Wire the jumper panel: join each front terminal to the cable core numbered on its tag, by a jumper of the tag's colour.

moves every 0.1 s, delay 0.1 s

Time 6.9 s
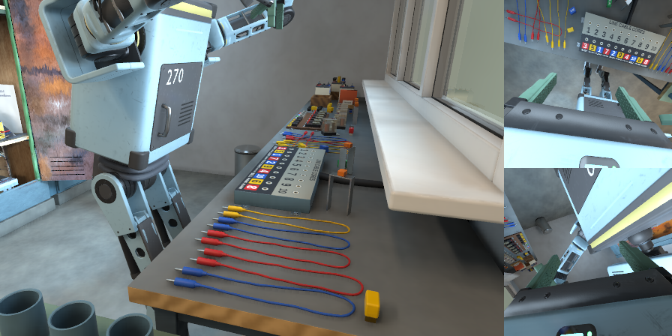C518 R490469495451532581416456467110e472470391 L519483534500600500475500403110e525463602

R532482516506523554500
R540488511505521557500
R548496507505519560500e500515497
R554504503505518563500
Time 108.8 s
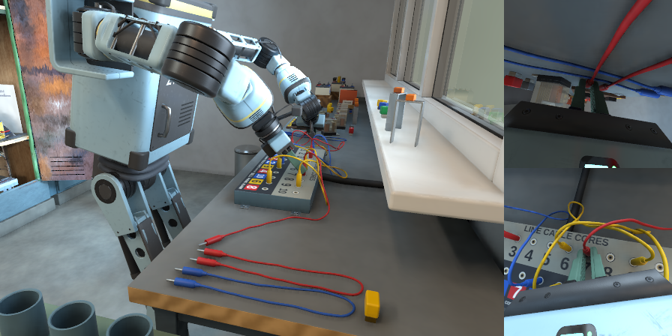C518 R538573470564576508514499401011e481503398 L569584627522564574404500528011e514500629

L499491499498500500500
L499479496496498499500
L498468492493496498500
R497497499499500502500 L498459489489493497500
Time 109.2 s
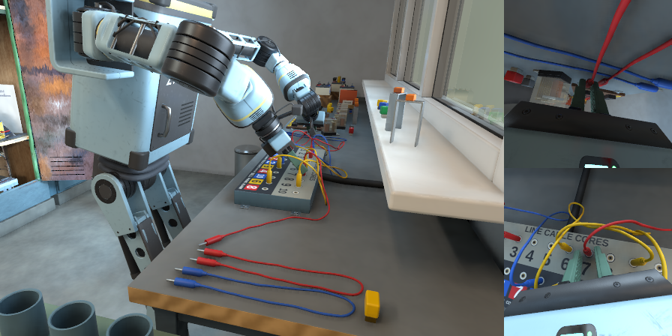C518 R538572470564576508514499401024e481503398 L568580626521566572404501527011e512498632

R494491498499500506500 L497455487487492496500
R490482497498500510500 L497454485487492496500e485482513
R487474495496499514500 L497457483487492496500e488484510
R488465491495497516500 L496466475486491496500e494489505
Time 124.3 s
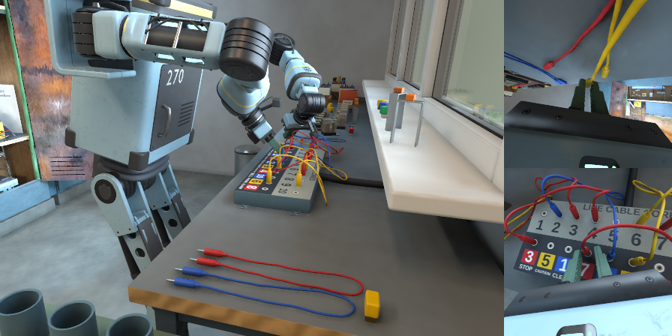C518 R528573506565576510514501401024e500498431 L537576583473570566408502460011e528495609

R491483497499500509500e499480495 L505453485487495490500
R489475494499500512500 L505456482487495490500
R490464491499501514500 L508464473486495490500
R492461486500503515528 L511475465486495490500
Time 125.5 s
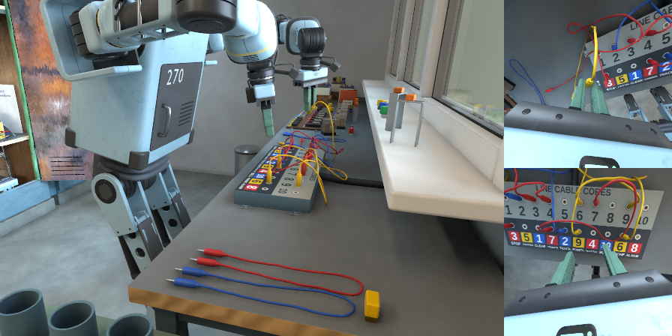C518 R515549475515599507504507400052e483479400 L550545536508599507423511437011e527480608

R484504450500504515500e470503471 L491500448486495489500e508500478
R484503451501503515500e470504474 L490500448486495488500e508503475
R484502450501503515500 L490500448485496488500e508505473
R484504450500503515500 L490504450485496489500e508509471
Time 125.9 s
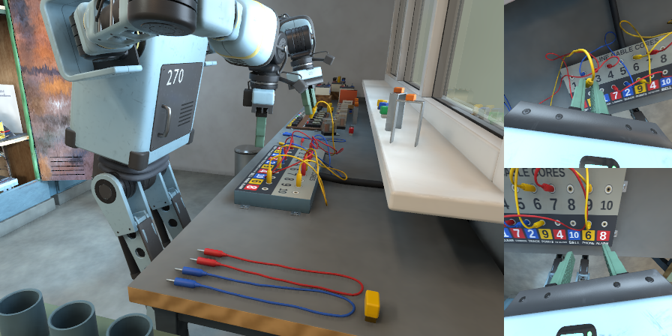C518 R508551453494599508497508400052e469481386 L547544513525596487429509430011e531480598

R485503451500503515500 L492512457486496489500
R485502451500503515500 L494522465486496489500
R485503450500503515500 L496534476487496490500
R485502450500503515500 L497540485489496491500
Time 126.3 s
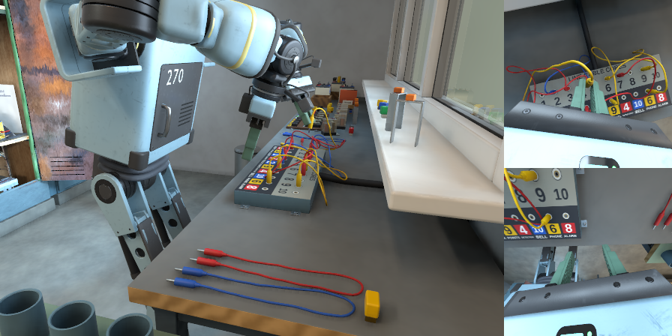C518 R501552432472596510491508401052e458484379 L543549494541586469435504424011e534487587

R485502451500503515500e486503494 L499538493492498494500e499532495
R485503452501503514500e490502496 L500531497496499497500e498523498
R486505453500503514500 L501522500e498515499
R487511456500503515500 L500514500e499509499
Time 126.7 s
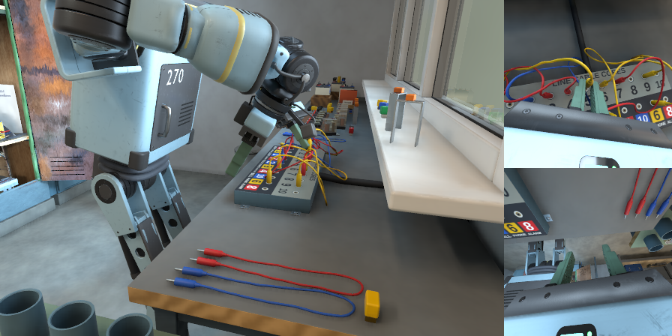C518 R495553410453587513485506401052e452486376 L542564489550577461438500421011e534500584

R489522463500503515500 L500506500e500504500
R491532471500503514500 L500502501500500500500e500501500
R493538476500502513500
R495538480500502512500
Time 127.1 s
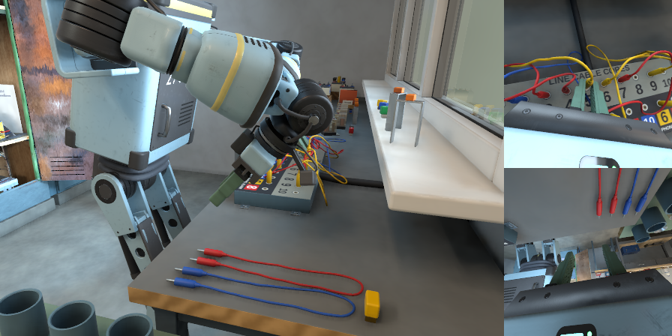C518 R489564392434573517478503402052e457494378 L542568489550577461438500421011e534503583

R496530486500502509500
R497519491500501506500
R498509496 L500500500
hold
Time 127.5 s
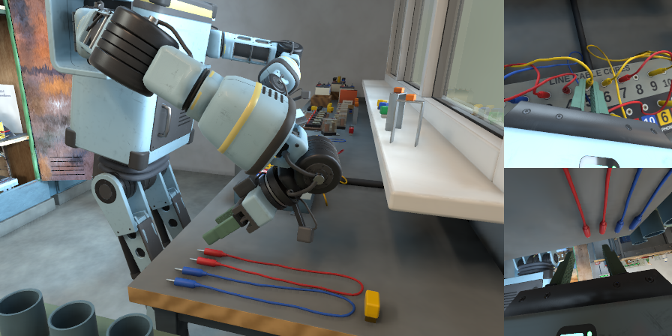C518 R488575386426564519476500403052e462501381 L542568489550577461438500421011e534503583

hold
hold
L499502500499500499500
L498504500498500499500
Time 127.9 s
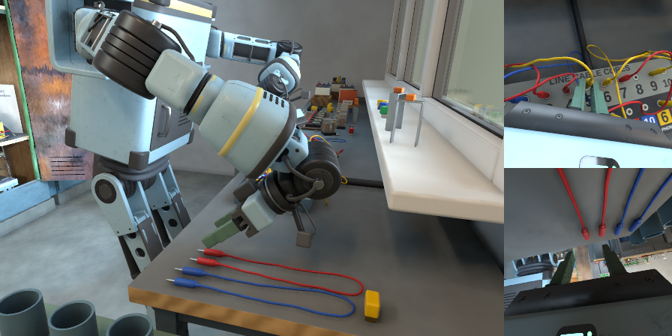C518 R487576386426564519476500403052e462501382 L542568489550577460438500421011e534503583

L498506500498500499500
L500506500
L501507500
L500507500
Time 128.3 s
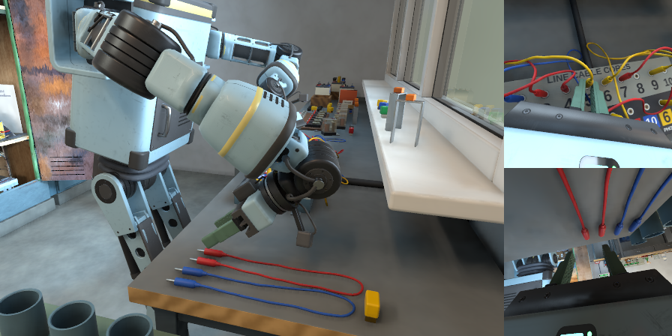C518 R487576386426564518476500403052e462501382 L541570489551575459438499421011e533505584

L500505500
hold
hold
hold
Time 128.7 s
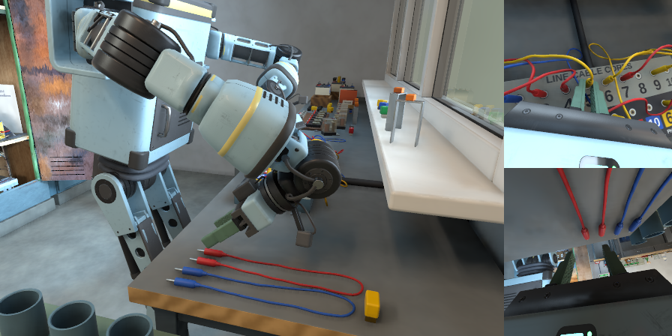C518 R487576386426564518476500403052e462501382 L541571489552575459438499421011e533507584

hold
R501503499500501500467 L500508500
R501506499 L500514500501500502500
R500510499500502500500 L500516500
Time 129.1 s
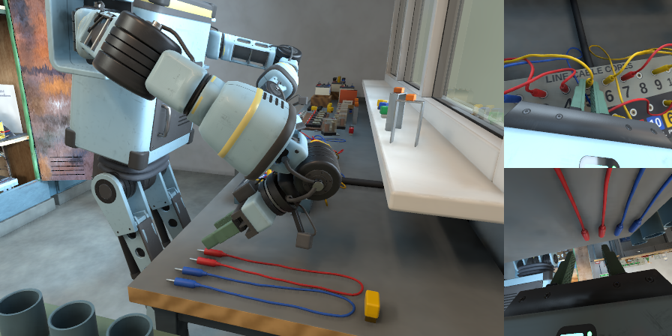C518 R487577386426564519475500403042e462502382 L541573489552575459438499421011e533507584

R500512498 L500517501502500503500
R501514498500502500500
R502513498 L500512501
R502511500 L499506501501500501500e501499498
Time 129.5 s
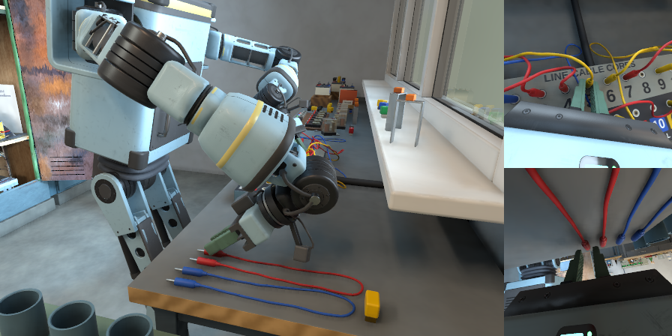C518 R487582386426564521473500404019e463505383 L541574489551576459438499421011e533508584

R502507500 L500500500500500500500e501497499
R501503500 L500499500
R501503499499500499481 L500499500500500500500
hold
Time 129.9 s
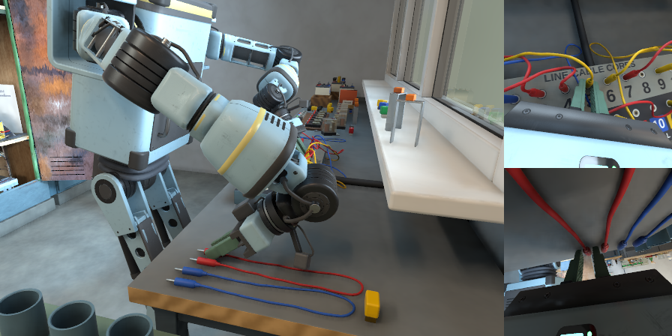C518 R487584386426564521473500404019e464507384 L541574489551576459438498421011e533508584

hold
hold
hold
hold
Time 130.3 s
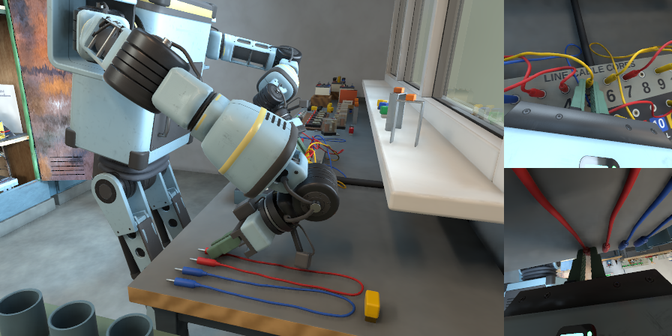C518 R488584386426564521473501404011e464507384 L541574489551575458438498421011e533508584

R500498498499500499500 L500499500500500500513
R500492499499500498500
R501481502499499494500e487479488
R502471505499498490500e479471484 L499499501
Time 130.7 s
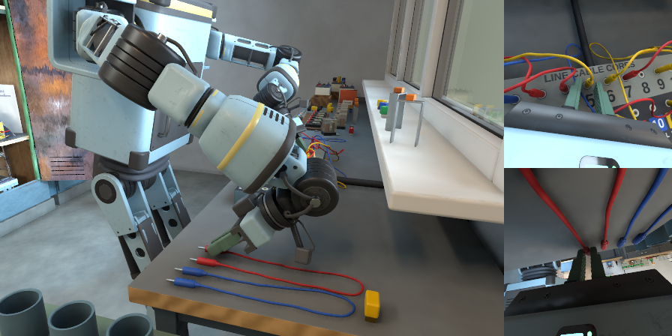C518 R488581386428566521473500404011e463505383 L541574489551575458438498421024e533508584

R503465508499497486500 L497496502502500501500
R504464509499496483500 L496491503503500504500
R503464510499496483500 L493483506506500508500
R504464510499497483500 L491474510509500511500
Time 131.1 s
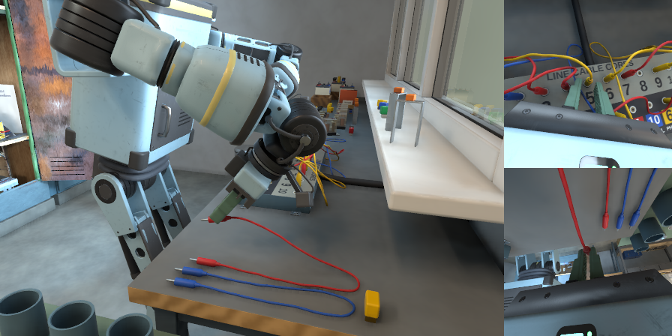C518 R489566389443581516478504402009e452493375 L540571491548579461438498421024e533505584

R506466512500497482500 L493465513511501512500e503461502
R507470515500496482500 L495461515512502513528e501458503
R509478521499496483500 L497462519513502513500
R511486528499496483500 L497468525513502514500
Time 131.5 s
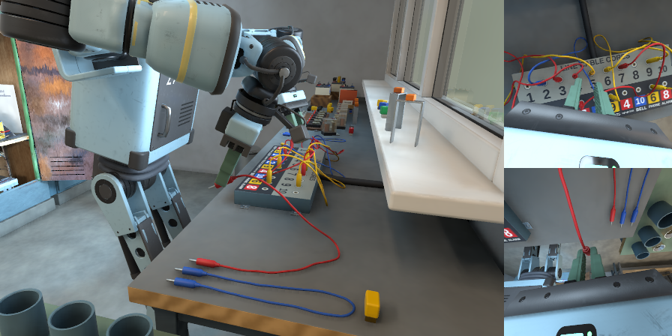C518 R492552395467593512485507401011e438487371 L537556497532591475437501423024e534491585

R513492533499496482500 L498482535513502514500
R515495536499496482500e495495499 L497494544513503514500
R515496536499497482500 L497502549513503514500
R515495536499497482500 L497504550513502513500
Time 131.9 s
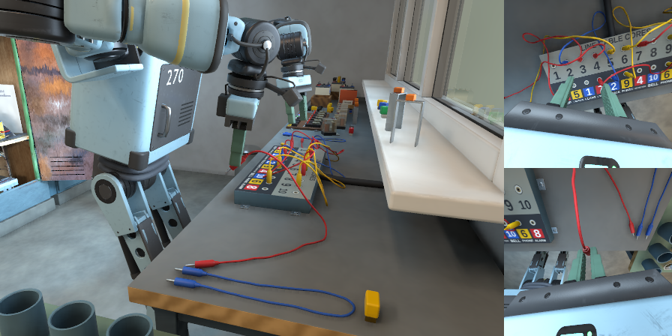C518 R498548410492599509493508401011e434485370 L536549513512599492433502426052e533483593

R515496536499496482500 L497505550514502513500e493498522
R515496536499496482500 L497505550514503514500e493498520
R516496536499496482500 L497505551513503514500e493501520
R516497536499496482500 L497506551513502513500e493504519
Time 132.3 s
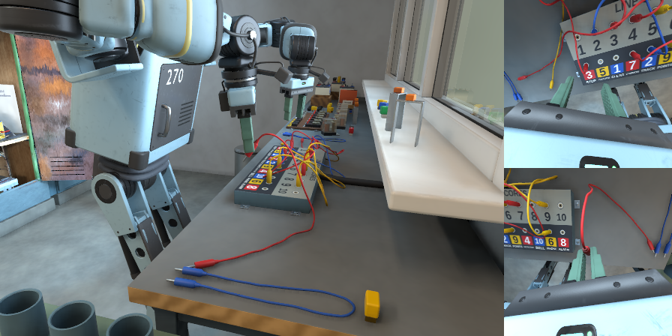C518 R504546426518598507501507400011e436484371 L535551535492599512430503429052e529482603

R515500534499496481500 L497505551514502513500e493503516
R513504530499496481500 L497504550514502513500
R510516523499496482500 L497509548514503513500
R508525517499497483500 L498514544513503513500
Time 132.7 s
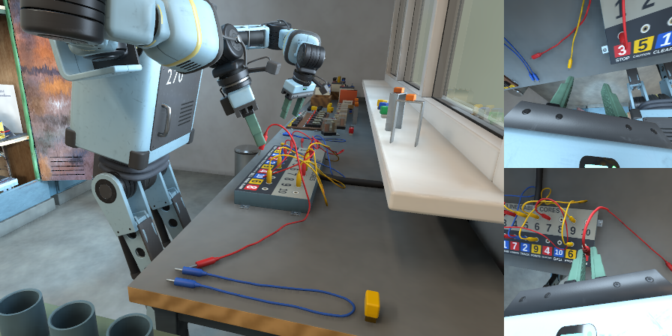C518 R510547440544590507508504400011e443485373 L534553557474591532427503432052e526484611

R505531512500497484500 L498523536513502513500
R504532508500497486500 L498532530514502513500
R502530504499498490500e502522502 L499538524513503512500e509521482
R502526502499499494500e504516502 L500538521512503511500e509521480
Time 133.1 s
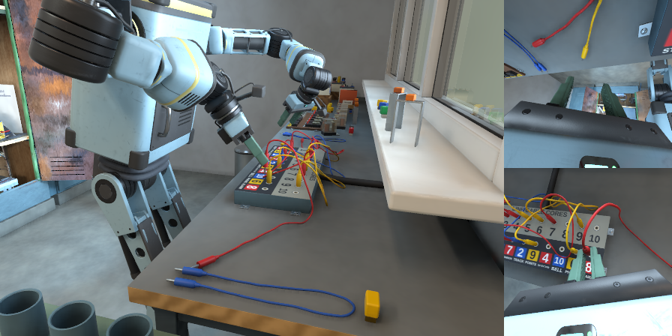C518 R512561445561579509513501401011e445496373 L533565572459576550424501435052e526491611

R501519501 L500530515509502508500
R500512500 L499519510506501505500
R500505499 L500508505
L500503502501500501500
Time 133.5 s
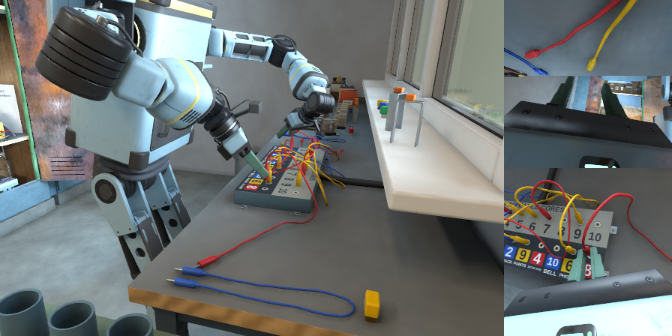C518 R512568445564577509514500401011e447501374 L533576578452564560422500437052e529498604

R500500500
L500501499
hold
R499500499501500500500
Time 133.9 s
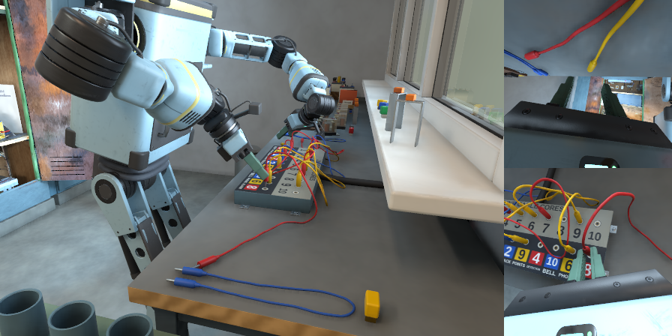C518 R512568445564577508514500401011e447501374 L533576578452564560422500437052e529499604

R499500499501500499500
R499502499
R499505500
R500507500
